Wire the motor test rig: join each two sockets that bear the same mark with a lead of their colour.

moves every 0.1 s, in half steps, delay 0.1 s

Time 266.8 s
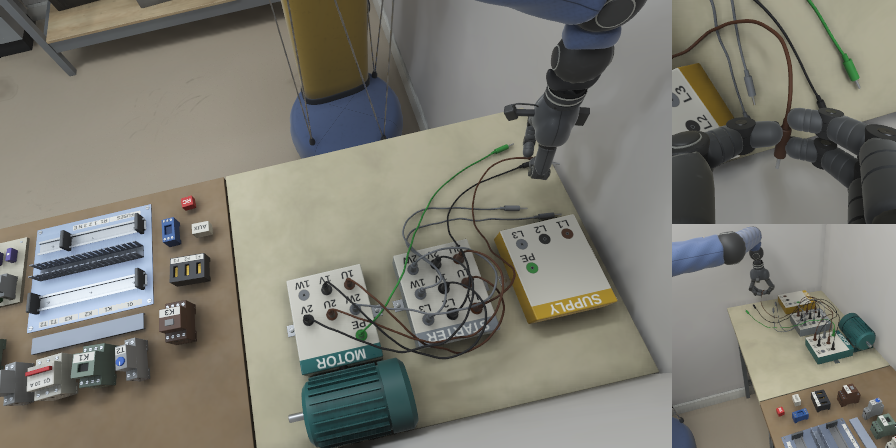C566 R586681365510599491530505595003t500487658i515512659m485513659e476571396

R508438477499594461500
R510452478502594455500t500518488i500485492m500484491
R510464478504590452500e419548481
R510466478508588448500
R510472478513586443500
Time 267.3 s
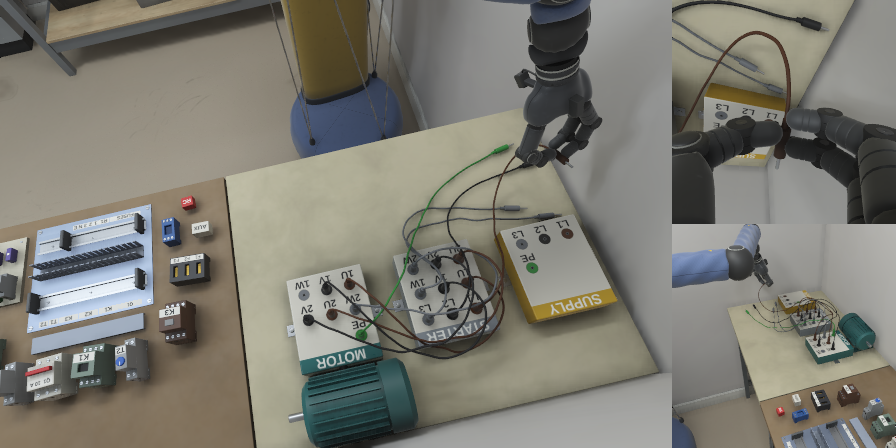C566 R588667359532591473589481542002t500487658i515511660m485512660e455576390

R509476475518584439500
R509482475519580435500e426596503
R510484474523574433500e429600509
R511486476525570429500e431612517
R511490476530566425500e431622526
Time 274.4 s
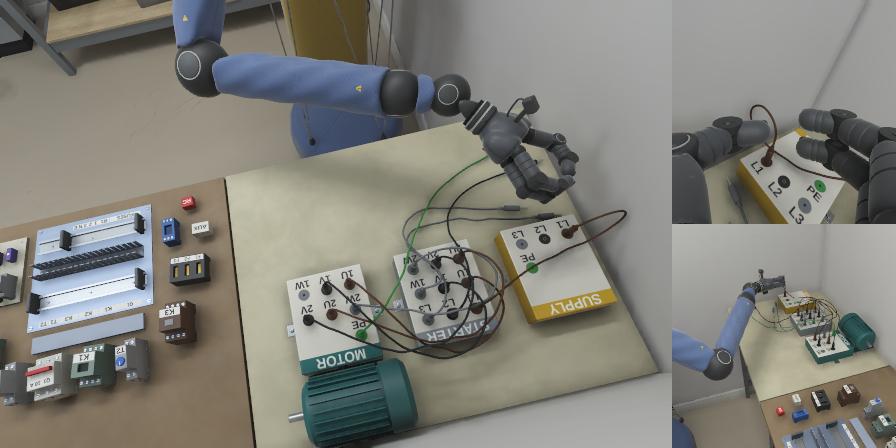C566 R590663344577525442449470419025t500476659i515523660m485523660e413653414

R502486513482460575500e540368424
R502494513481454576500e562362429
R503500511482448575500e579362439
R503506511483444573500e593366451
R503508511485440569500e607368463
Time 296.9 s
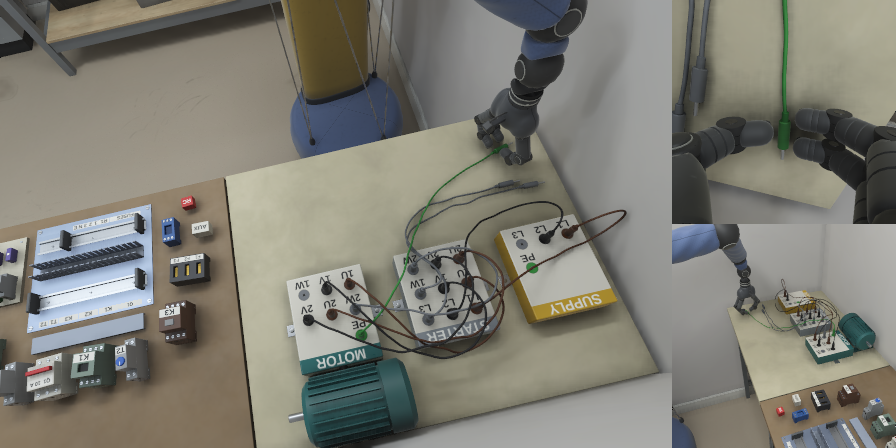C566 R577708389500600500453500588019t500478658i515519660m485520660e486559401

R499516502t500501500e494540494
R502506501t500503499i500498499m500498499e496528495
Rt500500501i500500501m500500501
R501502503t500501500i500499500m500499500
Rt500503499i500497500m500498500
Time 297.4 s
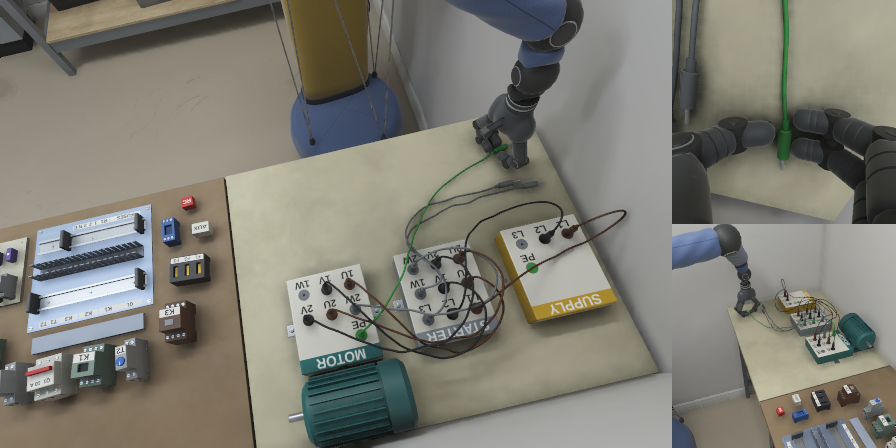C566 R577711389500600500453500588015t500480658i515517659m485518659e484566400

Rt500505498i500496499m500496499
hold
Rt500503499i500497499m500497499
Rt500502500m500497500
Rt500502500i500498500
Rt500503500i500498500
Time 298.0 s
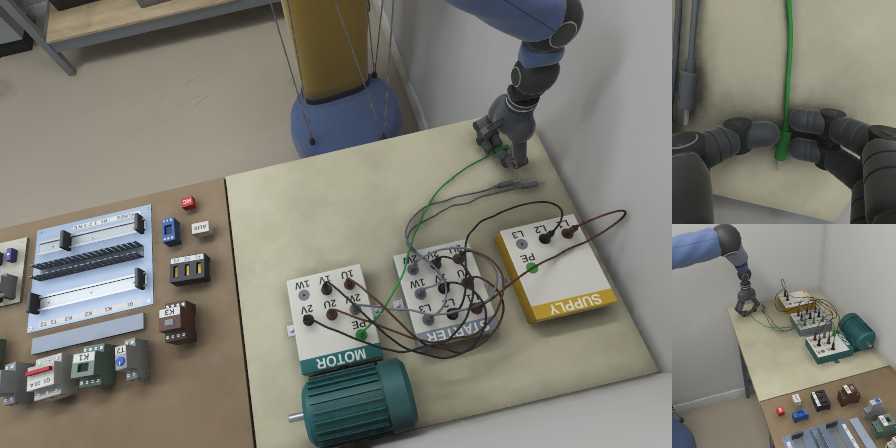C566 R577712389500600500453500588007t500485656i515514658m485515658e484566400

Rt500504499i500497500m500497500
R503482504t500509495i500492497m500493497
R503456504t500515491i500487494m500486493
R501422503498502499500t500516490i500486493m500485492
R500394500498506499500t500514492i500488494m500487494
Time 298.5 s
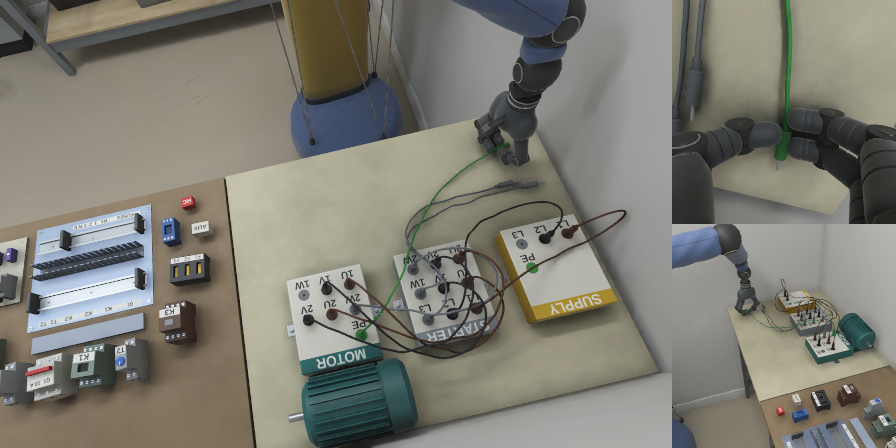C566 R577708389500600500453500588004t500487656i515512658m485513659e484564400

R499376497499512497500t500512493i500490495m500489495e472426496
R500372496500518496500t500514492i500488494m500488494e468428496
R500370488498528492500t500516491i500486493m500486493e452434492
R500374484498540487500t500517490i500485492m500485492e440446488
R498388474502560480500e422468480
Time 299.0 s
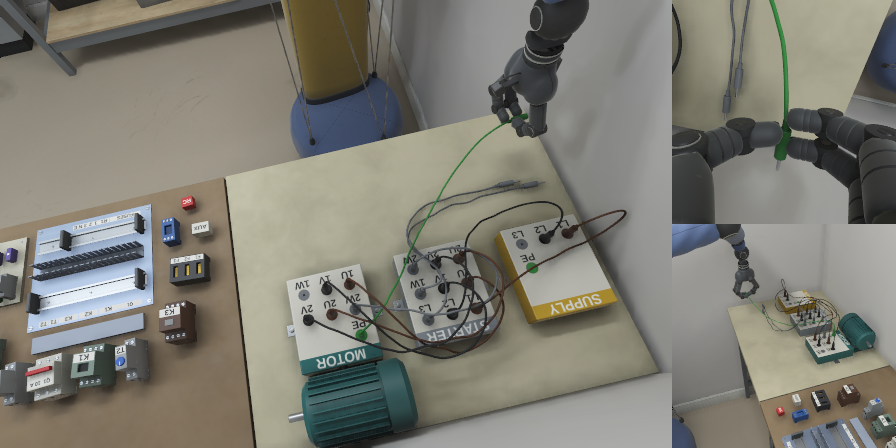C566 R577677387505600498466504594003t500487657i515512659m485513659e474544398

R498406467503578474500t500517489i500485492m500484492
R495438459507590467500
R498468458509594464500
R497486455513598459500e403566469
R498490458517594457500e409570475
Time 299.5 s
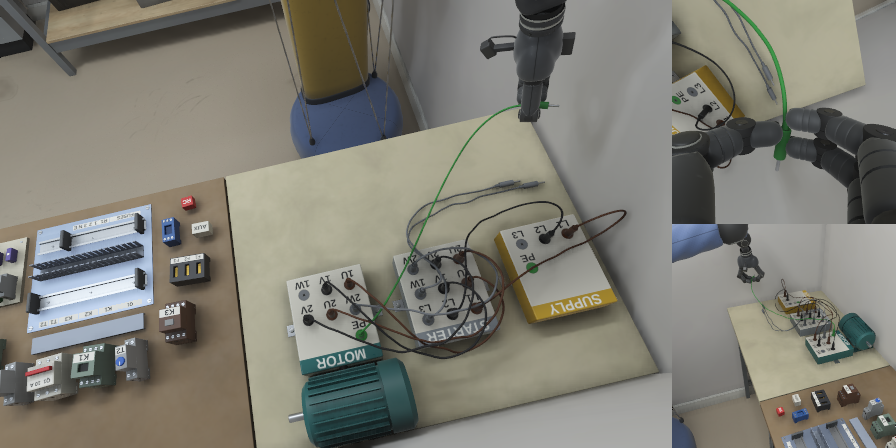C566 R576657378525596489536501593002t500487658i515511659m485512660e450545391

R497488455521592452500e405584478
R497488455524590452500e411590483
R495490454529588447500e411596488
R498492453530584446500
R496492452534580441500e410606501
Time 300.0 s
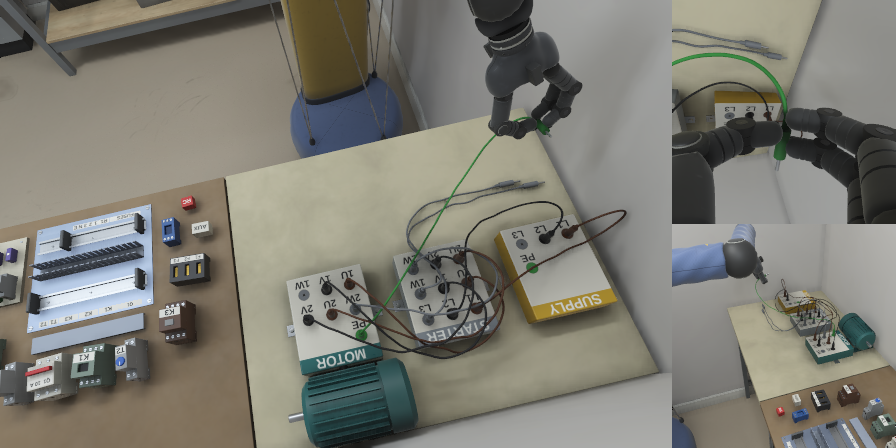C566 R576654365549584476585460534002t500487658i515511659m485512660e427564387

R496490452536576438500e420608509
R496490452539572437500e420614513
R498492453541568434500e434624521
R498490449544564428500e434626528
R498496449545560427500e447630535
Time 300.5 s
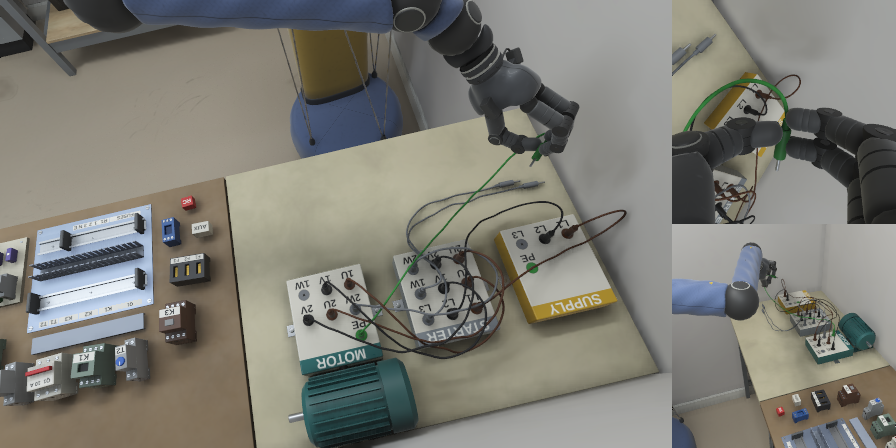C566 R576651351567563460550422461002t500487658i515511659m485512660e408590389

R498500449546554425500e455634541
R501502448546550420500e467636548
R499510444544542419500e479638555
R498518442542538418500e496642562
R501540439538532418500e518644567
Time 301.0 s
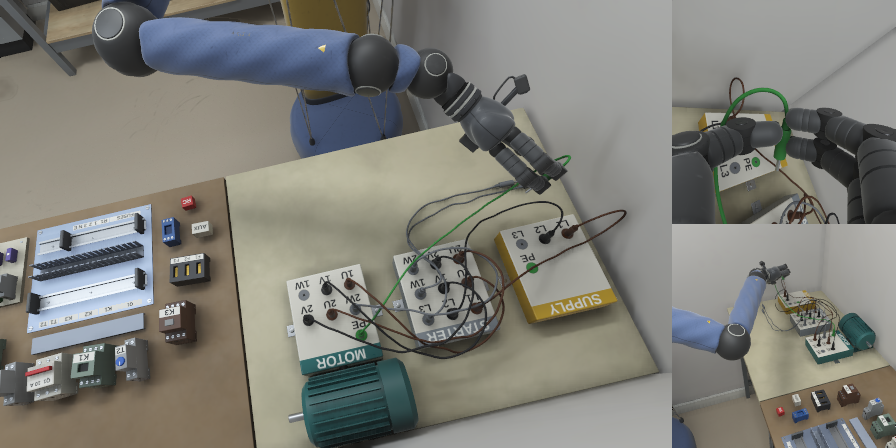C566 R576650336577534446472443423002t500487658i515511659m485512660e398622399

R506566439531524423500e539638570
R509594450520516443500e551618565
R512616466510510465500e557594554
R519614474503504481500e560566540
R526604478499502493500e565544527
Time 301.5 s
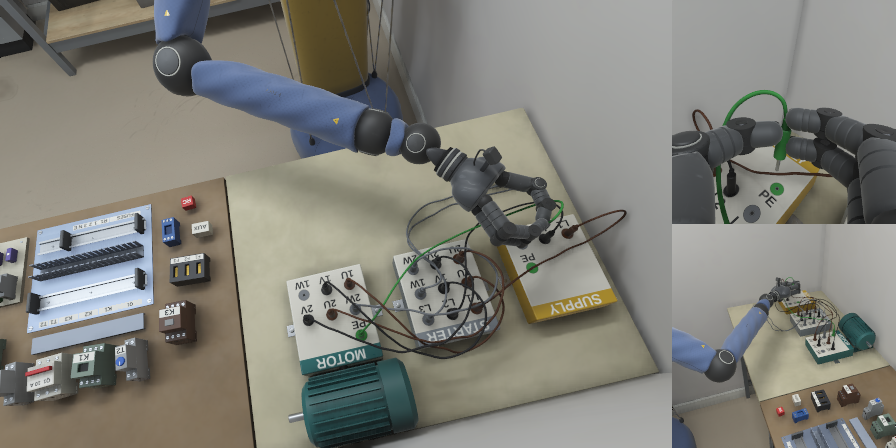C566 R577668321577507437438491422002t500487658i515511659m485512660e407652414

R531570473
R533540473
R523512479
hold
Rt500516490i500486493m500486492
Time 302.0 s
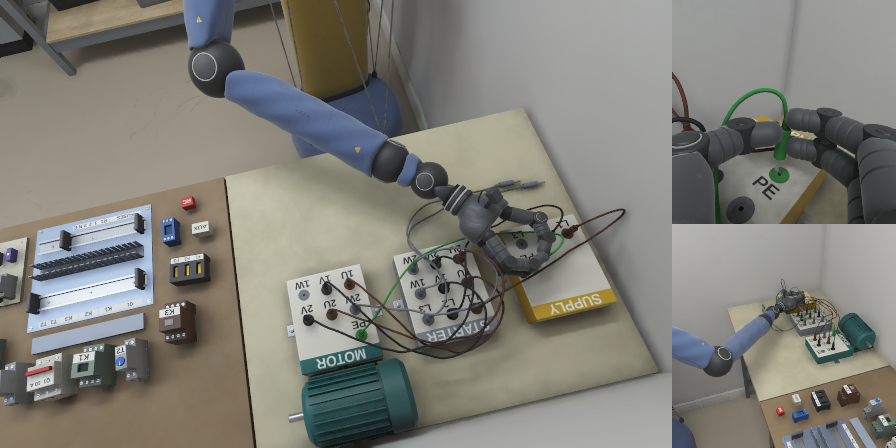C566 R583685313577504436437493423002t500487658i515511659m485512660e420658417

Rt500513493i500489495m500488494
Rt500513492i500489494
R504498502
R504500500496500503500
R504504497493500505500
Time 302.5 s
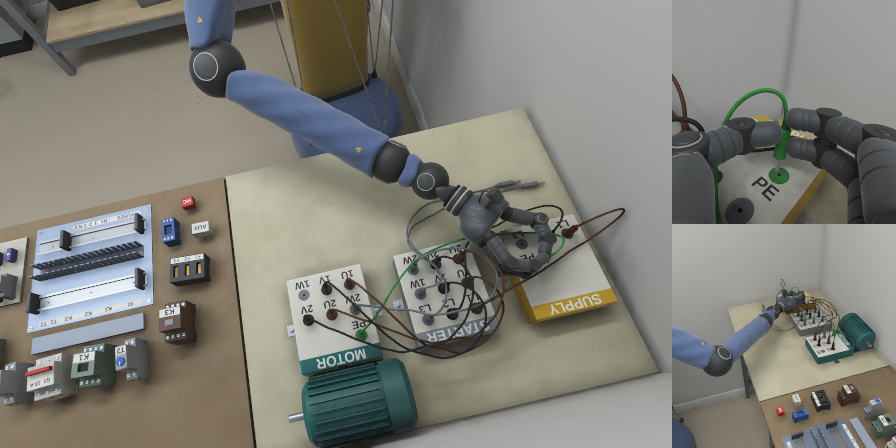C566 R583685313577504436437493423002t500487658i515511660m485512660e420658417

R503508499494500506500
R502510501
R501508503
R502506501
R501504503
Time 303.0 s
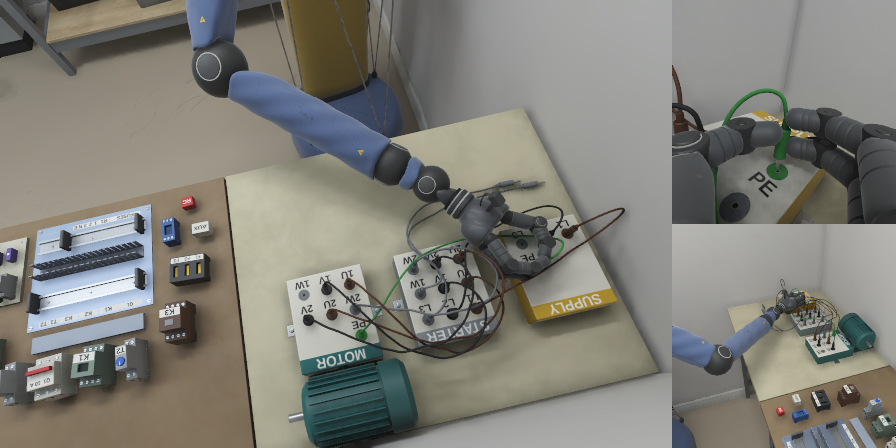C566 R584688313577505436437489423002t500487658i515511660m485513660e422658417

R499506506
hold
hold
Rt500514492i500488494m500487493
Rt500514491
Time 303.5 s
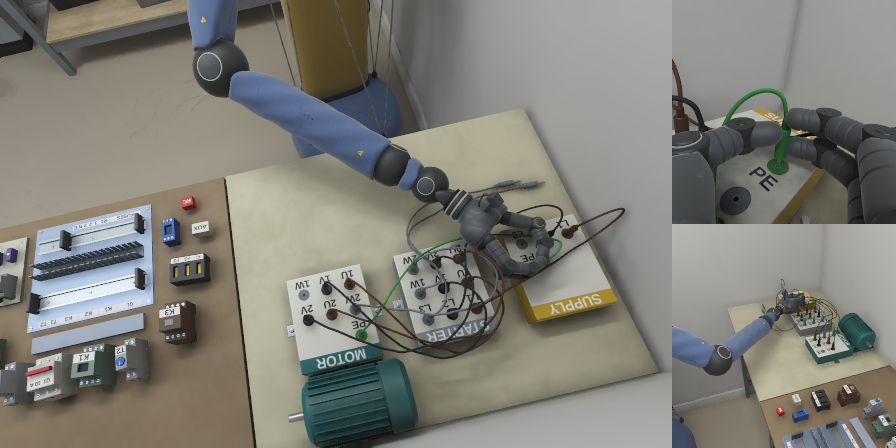C566 R583689313577505436437489423002t500487658i515511660m485513661e422659418

Rt500515491i500487493m500486492
R500502504t500515490
R497506505t500516490
R497510505e503500499
R498514504t500517489i500486492m500485491e505500498
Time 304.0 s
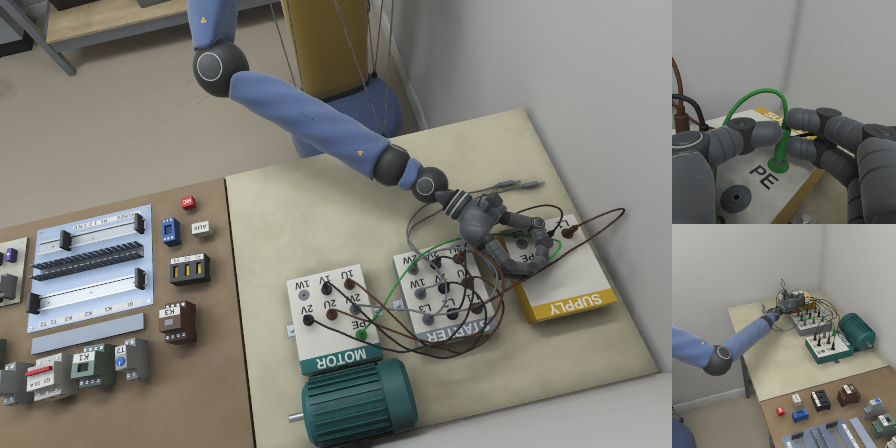C566 R583689313577504436437489423002t500487659i515511660m485513661e422659418

R500514504
R500518504
R500522504501500503500t500518488i500485492m500484491
R498526504i500484491m500483490
R498530504t500519487
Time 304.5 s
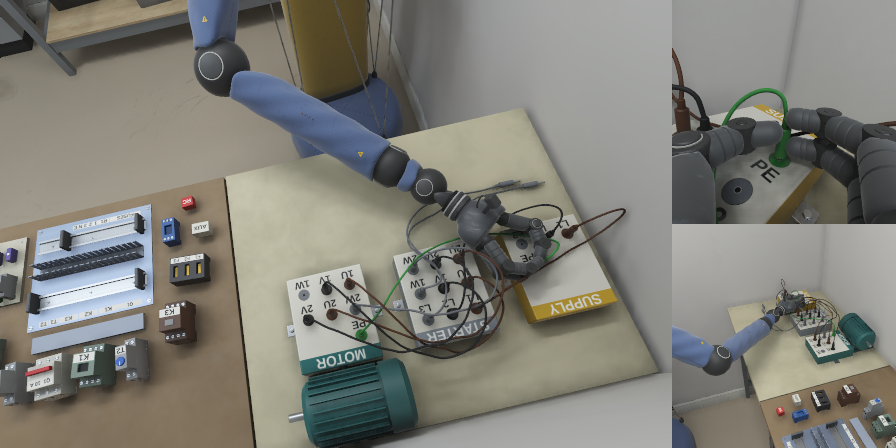C566 R583691313577504436437489423002t500487659i515511660m485512661e422659418

R500532504
R500528504
R500528504503500504500
hold
hold
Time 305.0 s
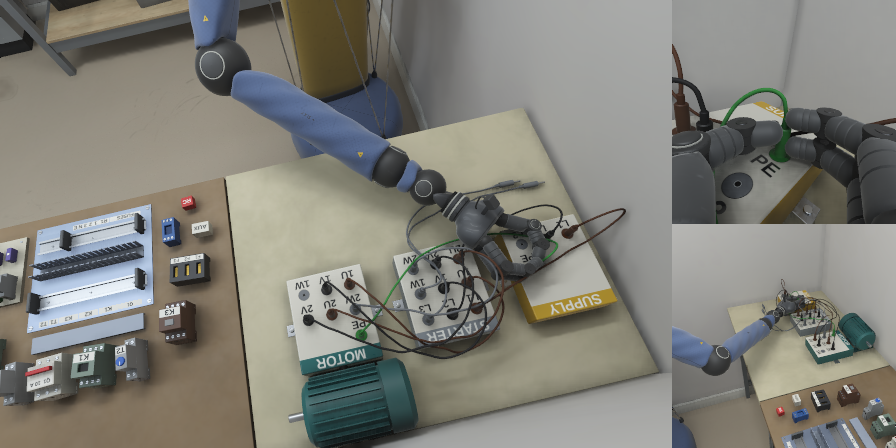C566 R583692313577505436437489423002t500487659i515511660m485512661e423660418

R501512503t500518488i500485492m500484491
R501498503t500509493i500493495m500492494
R503496504t500496499i500505499m500504498e496494495
Rt500490501i500511500m500509499
R501496503t500489502i500512502m500510500
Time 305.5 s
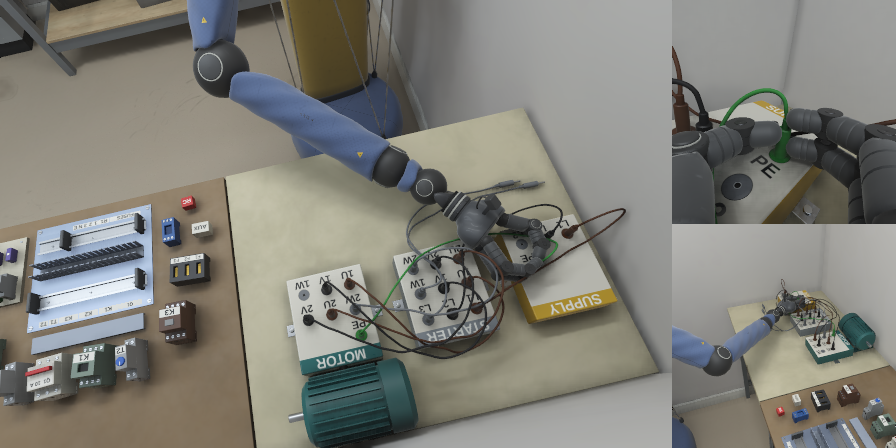C566 R583692313577506436437489423005t500485658i515512658m485514660e422659418

R499492506t500490501
R483484518i500503501m500503501
R468474533t500496499
R456450539m500499500e432492499
R454422543497500501500t500501500e422476492
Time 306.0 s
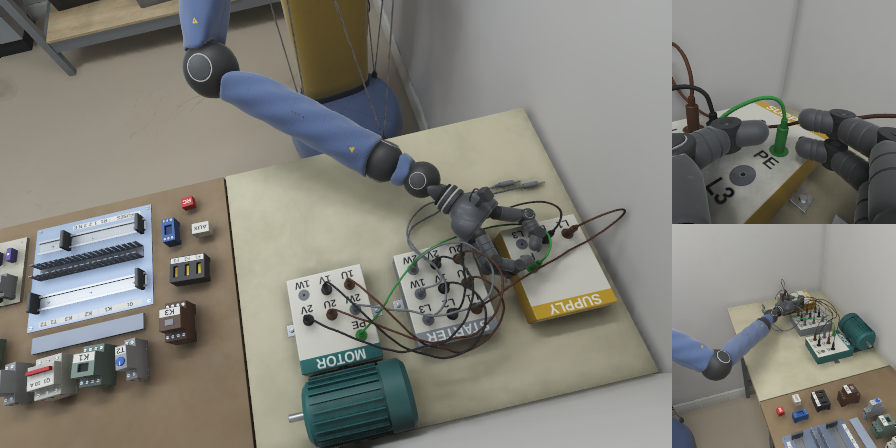C566 R578689317577506436437489423026t500474658i515522660m485522660e416659418

R463398543494498511500t500502501e426456477
R476388544488496526500t500503501e433434463
R490394547479492550500t500502500e448404444
R502418554470486570500e468382434
R508444552462478582500e487372431
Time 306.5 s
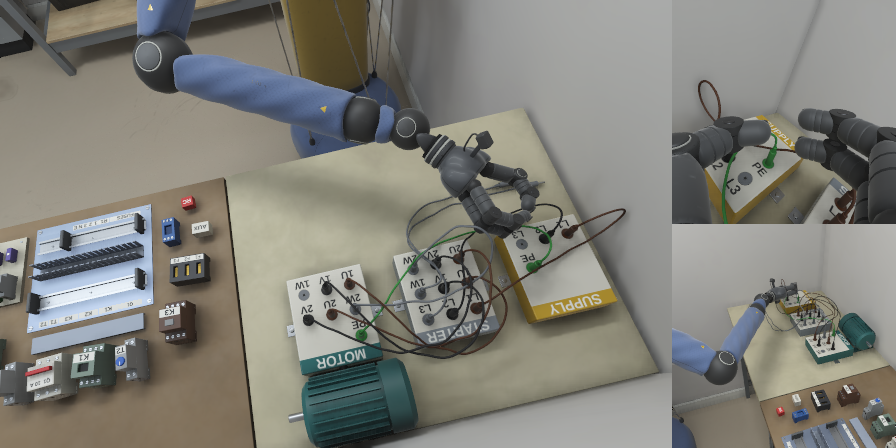C566 R571664329576518437446465424023t500476659i515522660m485522660e398646411

R510466549458472584500e509370434
R508482543457466586500e522370439
R509488542459460587500e540370444
R509496542462452586500e555372450
R509498542464448583500e567374457
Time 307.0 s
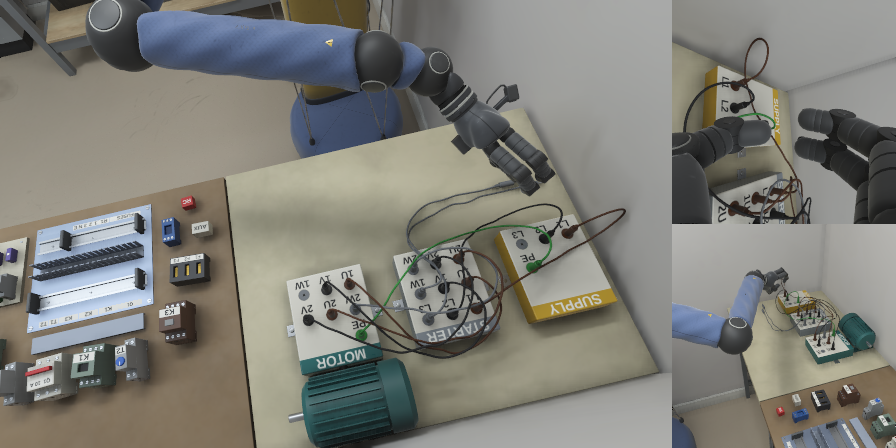C566 R572660341567549445511419442023t500477659i515522660m485522660e400614396

R510502540466442579500e574382465
R510504540468438578500e586384472
R510508540472432576500e593390480
R511510538474428572500e595394486
R509512537476424569500
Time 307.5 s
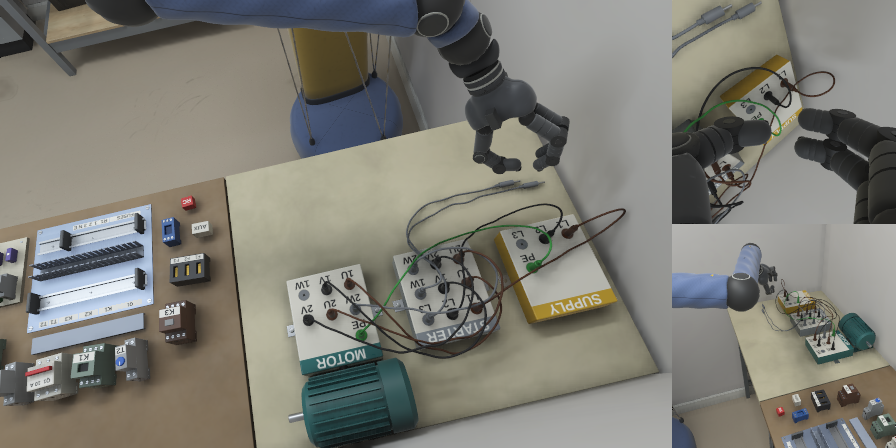C566 R573663351552575459581441493023t500477659i515522660m485521660e417584387

R509514537480420566500
R509514537484416562500
R509520537489414558500e605434512
R510524535492412552500e607438517
R512526536496410548500
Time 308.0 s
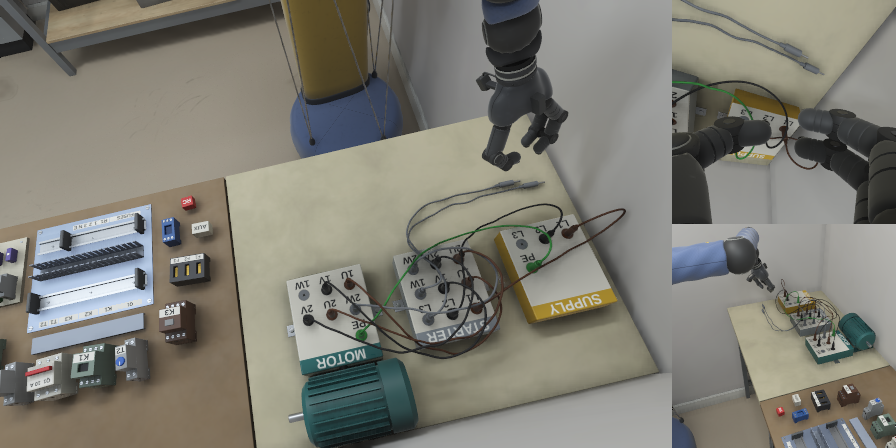C566 R574668361530592476577492564023t500477659i515522660m485521660e441564388

R510538535500406546500
R509546530503406540500
R508568523507412533500
R509590516510422528500e609528535
R511600506509440521500e596544532
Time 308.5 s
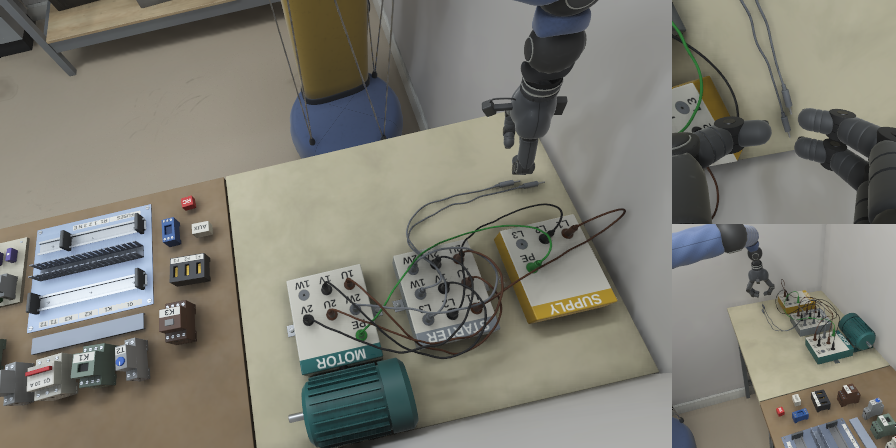C566 R576682368507600495505505600023t500477659i515522660m485521660e467556394

R509596496505462512500e576560528
R505576491502482505500e548554517
R501554494
R500526496498500499500
hold
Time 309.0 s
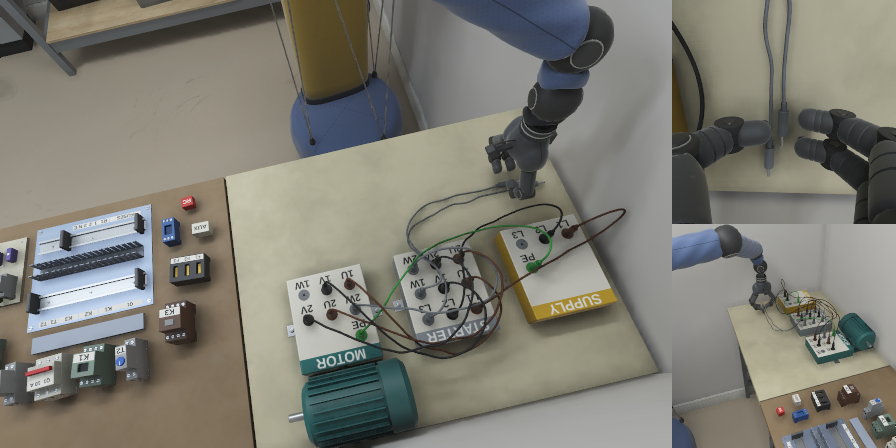C566 R577703367500600500480500598023t500477659i515522660m485521660e483567400

hold
hold
R501508503494500499500t500504500i500496500m500496500
R499520502488498498500t500501499i500499499m500498499
R497528501486498497500t500503499i500497499m500497499
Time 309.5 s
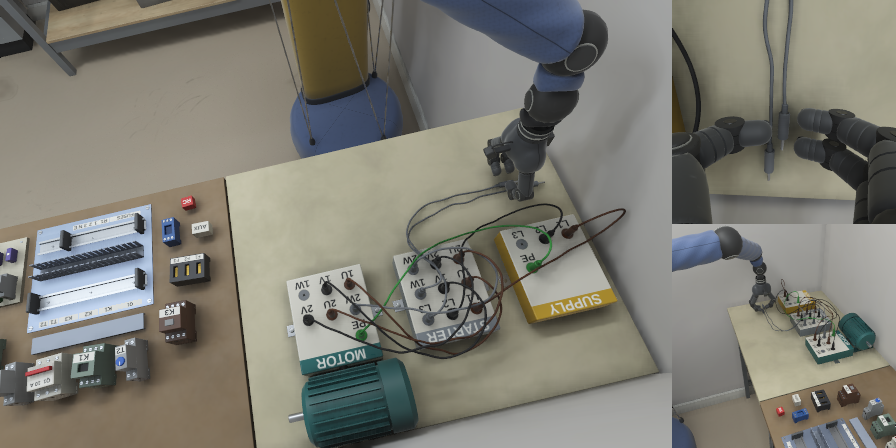C566 R577705366501600497480503598019t500478659i515520660m485520660e483568399

R497526501488500498500t500499500i500499500m500499500
R499520502492500498500t500501500i500498500m500498500
R500514504496500500500t500502501
R498506508t500501500
R499500515t500502500
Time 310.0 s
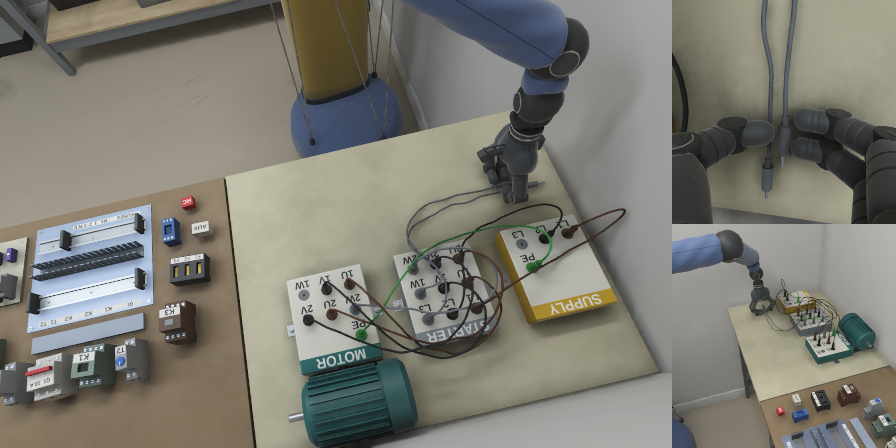C566 R576711366502599489479511597015t500480658i515518659m485517660e482571399

R498500517t500501499i500499500m500499500
R499500515t500503498i500498499m500497499
R499500515506500501500t500500501i500500501m500501501
R499500515512500502500t500500501
R499502515514500503500i500502502
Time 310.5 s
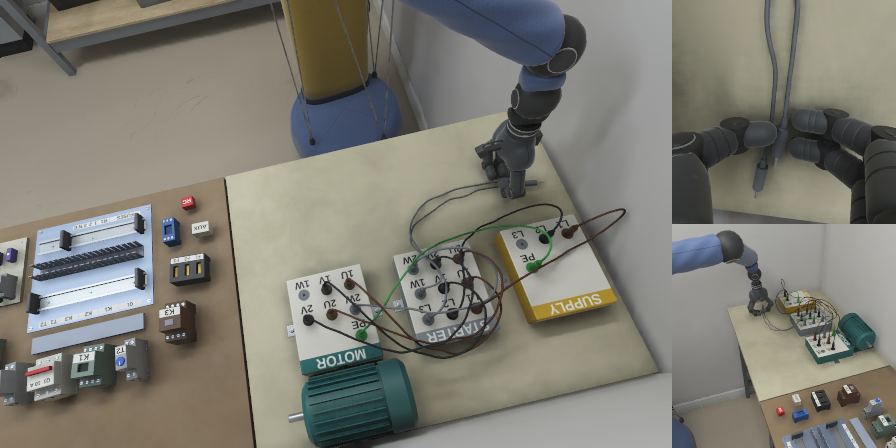C566 R576711369502600492480508598012t500482658i515516659m485516659e481571398

R499504515512500502500i500501501
R499504511508500502500t500500501
R499506506t500499502i500496500m500496500
Rt500499502i500495500m500495500
Rt500499502i500495500m500495500
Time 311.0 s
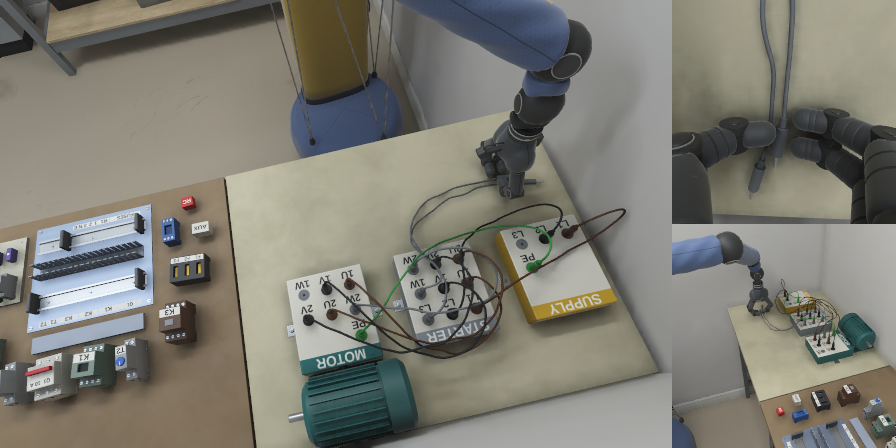C566 R575711371500600499480501598012t500481657i515516660m485516660e482572399

Ri500495500m500495500
Ri500495500m500495500
Ri500495500m500495500
Ri500498500m500499500
Rt500502501i500498499m500498499
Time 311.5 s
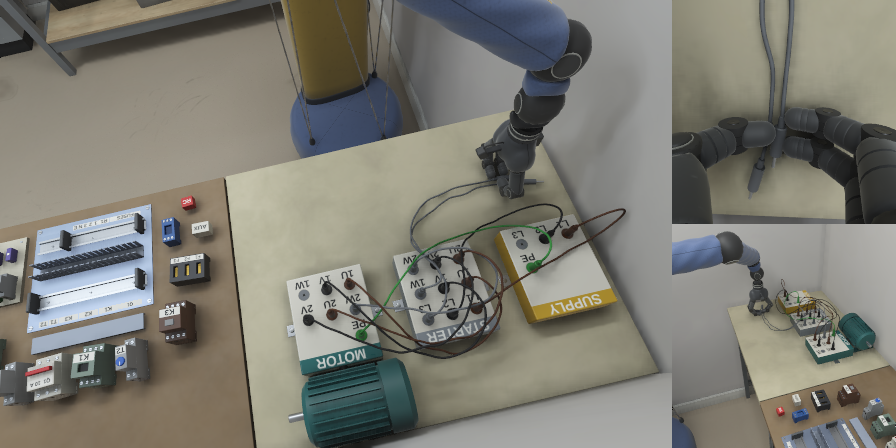C566 R575711371500600499480501598006t500481657i515509661m485509661e482573399

Rt500505500i500497498m500496498
Rt500506499i500495497m500495497
hold
Rm500495497
hold
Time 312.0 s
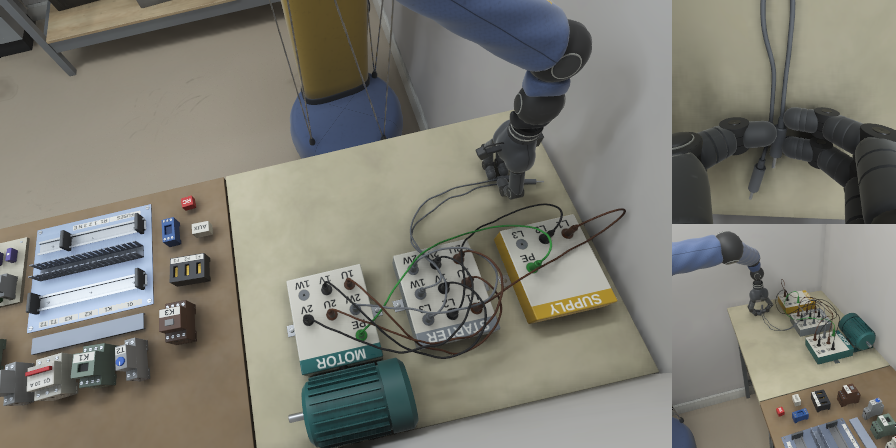C566 R575711371500600499480501598005t500482657i515509660m485509660e482573399

hold
R501482507t500507498i500494497m500494497
R499456506t500508498
R502418501501504498500t500508497i500493497m500493497
R500394500499510497500m500492496e479438493
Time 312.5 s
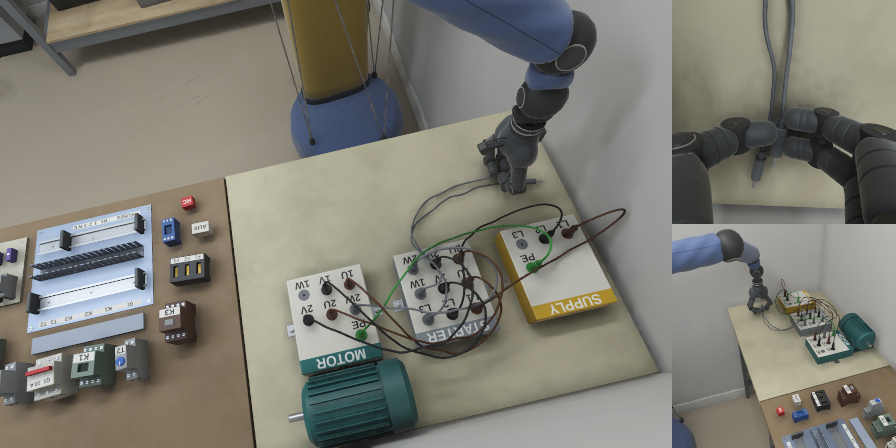C566 R575705371500600499480501598004t500483658i515509660m485509660e481570398

R500376496496518495500e474430493
R499376493495528493500e462436490
R498380487496546486500e442450484
R496390482494562481500t500509496i500492496
R497412473494578474500
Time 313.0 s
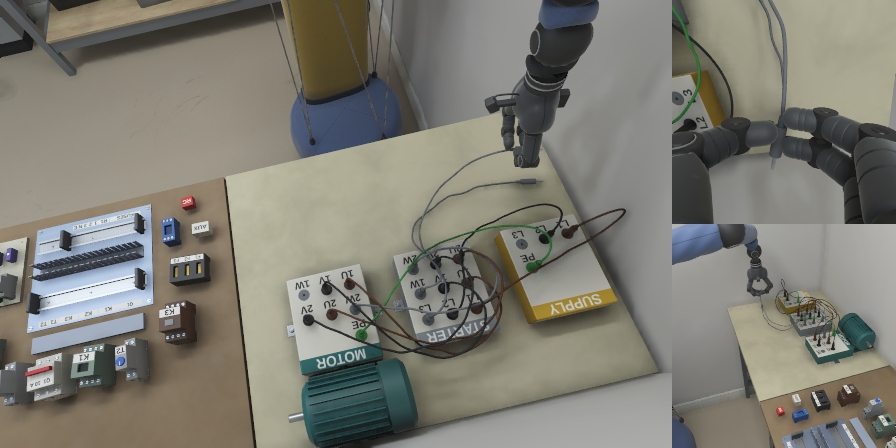C566 R575675369508599493508506599003t500482658i515508660m485508660e469552395

R498442471495588468500
R497464469499592461500e407538474
R496476470502590455500e412548477
R495480468506590451500e409560480
R495484468510588448500e411574483
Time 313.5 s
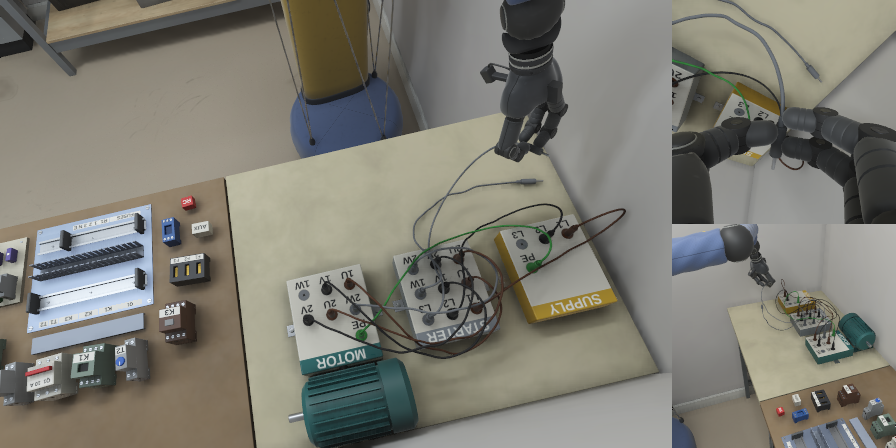C566 R574662360529593476577492563003t500483659i515508661m485508660e446556389

R496484466515584444500e411578488
R496486466517582441500
R495488468520576438500
R496486466524574436500e414600503
R494488465527570430500e416604511
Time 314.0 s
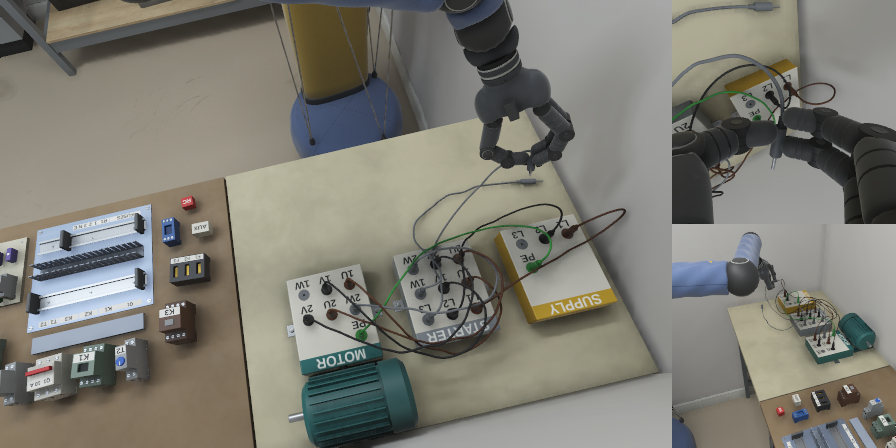C566 R574658350549577460583444493003t500483659i515508661m485508660e424575387

R496488466528566429500e420610518
R494492465531560426500e422618526
R497494464535556423500e430622532
R495498463537550420500e435626540
R498500462536544417500e447630546
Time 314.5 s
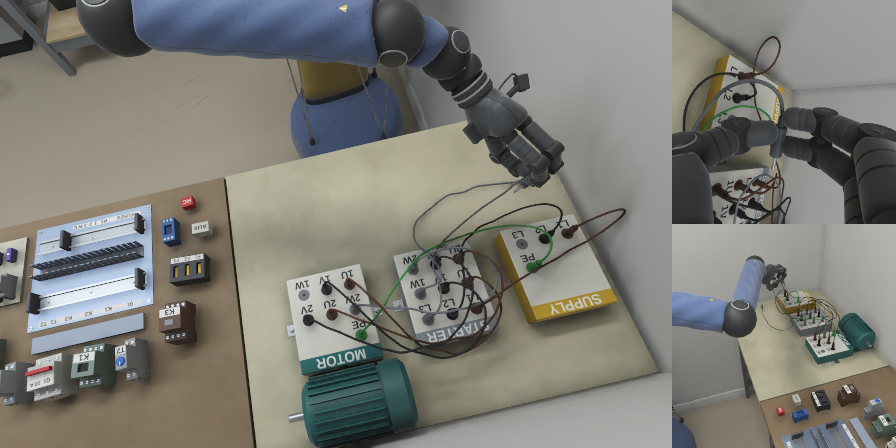C566 R573655340565554446516421441003t500483659i515508661m485508660e406602391

R495504459537538415500e458630552
R497508460538532414500e475630557
R497524455538526414500e492632564
R500542454535520416500e513634569
R503572461526514428500e531624567
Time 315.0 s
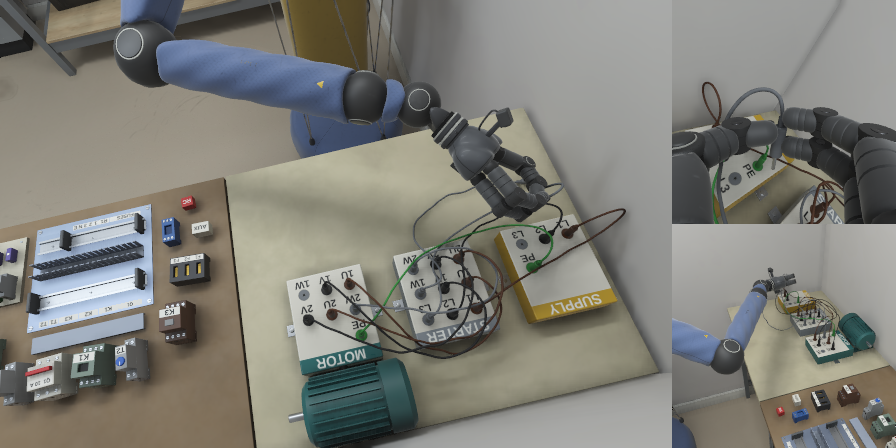C566 R572658327576523439448464423003t500483659i515508661m485508660e397633404

R509598471517508443500e548610563
R518606487508504468500e553584549
R527598505e551558535
R533570518497500496500e548538524
R533542523e540526515
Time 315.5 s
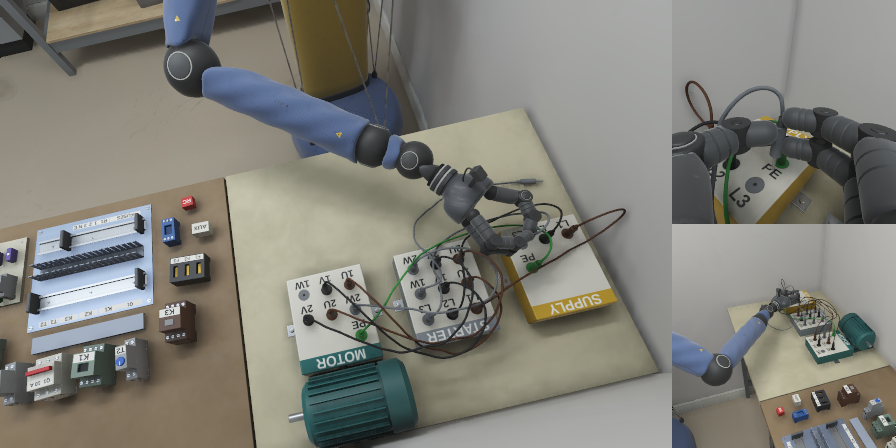C566 R576681322577505436437493423003t500483659i515508661m485508660e407657417

R521518516t500507497i500494497m500494497
hold
hold
Rm500493497
R504498502499500502500
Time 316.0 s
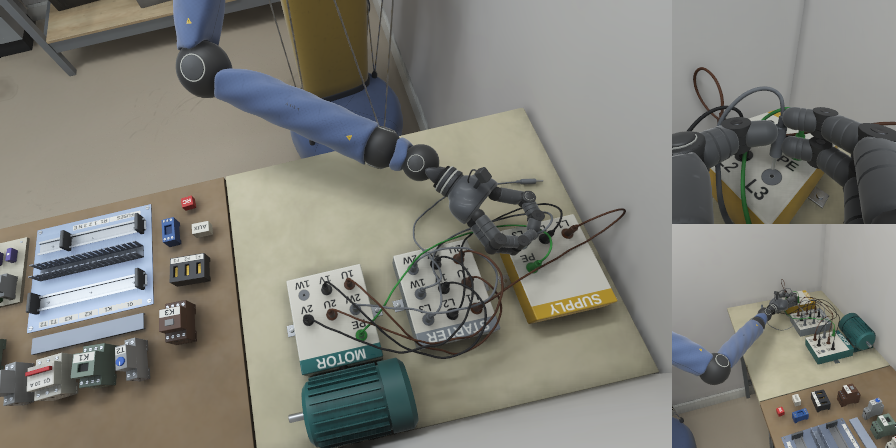C566 R579685325577504436437493423003t500483659i515508661m485509661e412660419

R505504503495500504500
R504510505492500507500
R503512504
R503510504
R504508502
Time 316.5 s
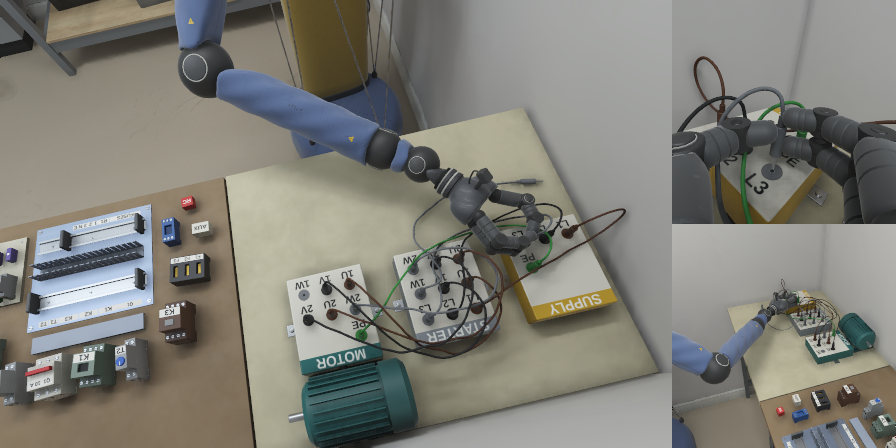C566 R580687325577504436437488423003t500483659i515508661m485508661e413660419

R504504502
R501504503
R497504505
R497502505
Rt500508496i500493496m500492496
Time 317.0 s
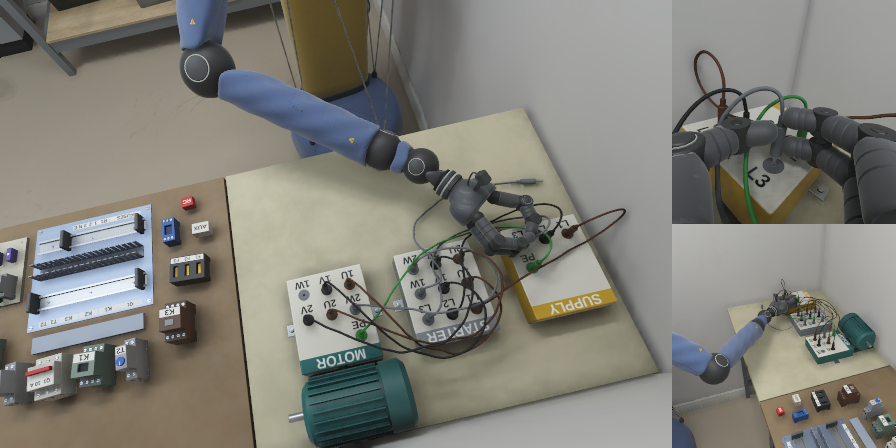C566 R580689325577504436437488423003t500482659i515508661m485509661e413661420

Rt500509495i500492496m500492495
Rt500510495m500491495
R500500504
R497504505
R497508505
R497512505501500503500
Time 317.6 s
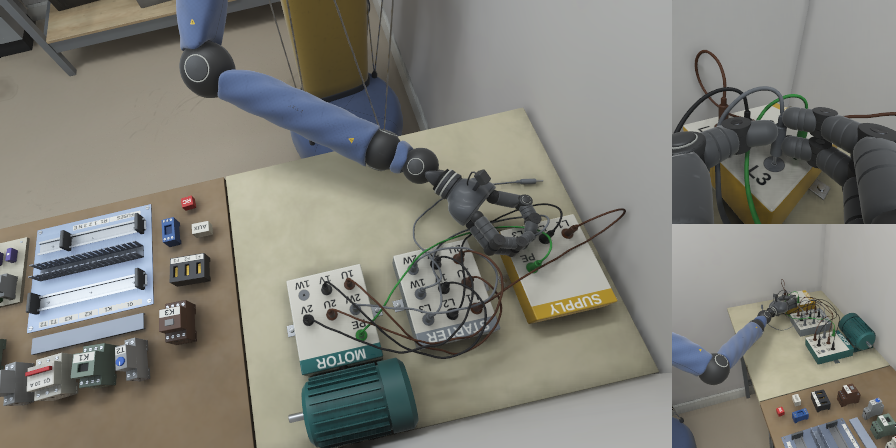C566 R579689325577504436437488423003t500483660i515508661m485508662e413662420

R500512504
hold
hold
R499500502t500509495i500493496m500493495
R499496502t500505497i500500498m500499497e498492495
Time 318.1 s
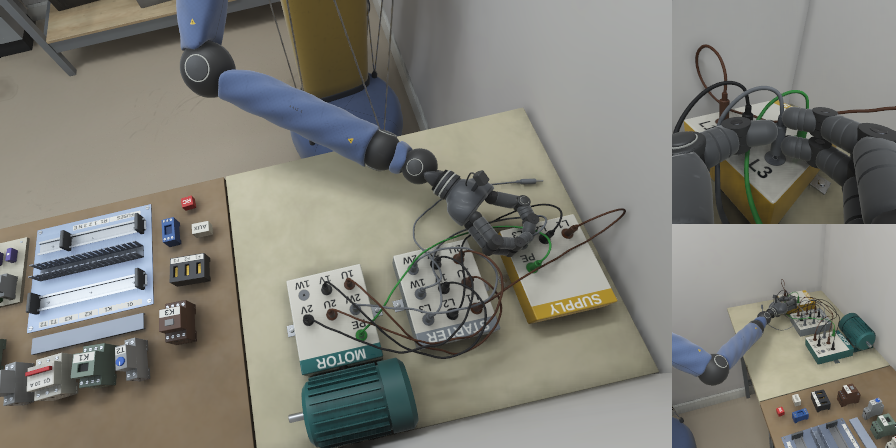C566 R579691326577505436437488423003t500482660i515508661m485508661e413662421

R501494503t500500498i500507499m500507498
Rt500499499i500510500m500509499
R505494503506500501500t500498499i500509500m500509500
R508494502511500501500i500505500m500505500
R508496502512500502500m500502500
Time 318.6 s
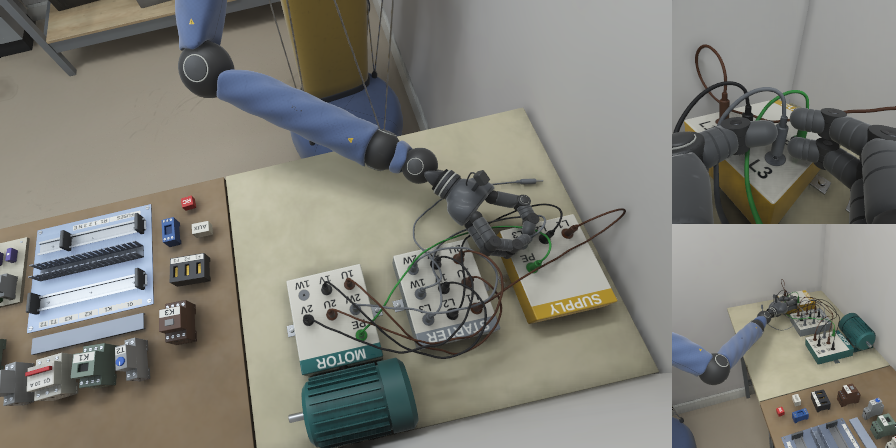C566 R579690326577506436437489423012t500482659i515516660m485516660e412661420

R508498502511502501500
hold
hold
hold
Rt500505500i500495500m500495500
hold
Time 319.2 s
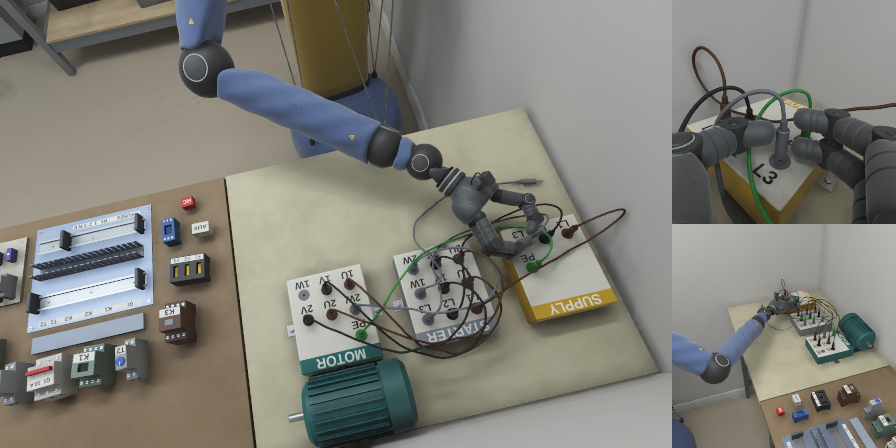C566 R580690325576511436436494423014t500481658i515518660m485518660e413660420

Rt500505500i500495500m500495500
Rt500499500i500495500m500501500
Rt500502499i500497499m500497499
Rt500509494i500492495m500491495
Rt500516490i500488492m500485492
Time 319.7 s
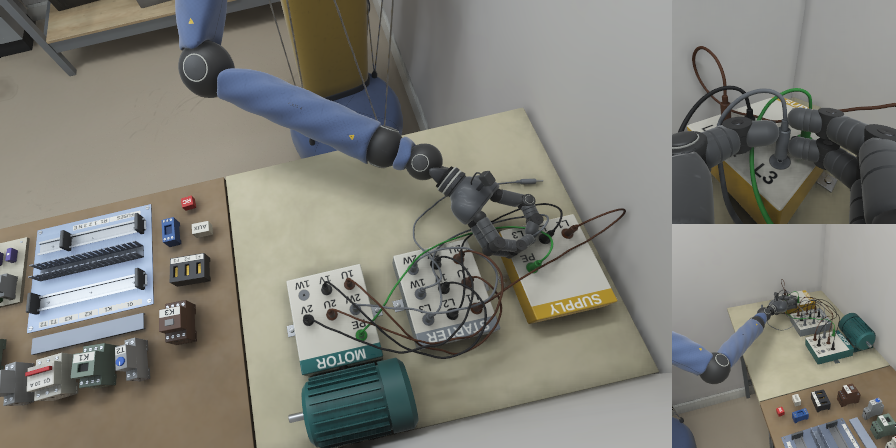C566 R580690325576511436437494423008t500484659i515512661m485515660e413660420

Rt500513492i500490494m500488494
R503498504
R503502504t500513493i500489494m500488494
R503506504t500515491i500488493m500487493
R501510503t500516490i500486492m500485492
